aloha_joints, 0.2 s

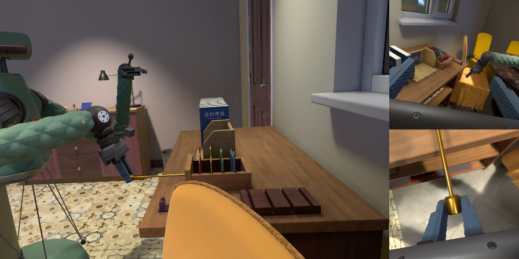R joints 124 101 -123 136 67 -82 -123, 522 -538 27, 36 -13 -93, -34 -94 0, 21. L joints 48 21 -10 127 -88 72 -4, 620 58 370, 16 -99 -7, -99 -16 3, 110. Torso joints 474. Base. Camera 511 -1358 337, 28 94 -21, 95 -29 -7
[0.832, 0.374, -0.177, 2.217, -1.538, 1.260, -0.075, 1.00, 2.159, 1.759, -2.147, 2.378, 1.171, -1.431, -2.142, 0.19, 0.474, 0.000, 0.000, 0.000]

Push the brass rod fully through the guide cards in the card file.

[0.832, 0.374, -0.177, 2.216, -1.538, 1.260, -0.076, 1.00, 2.145, 1.711, -2.147, 2.318, 1.180, -1.393, -2.151, 0.01, 0.474, 0.000, 0.000, 0.000]
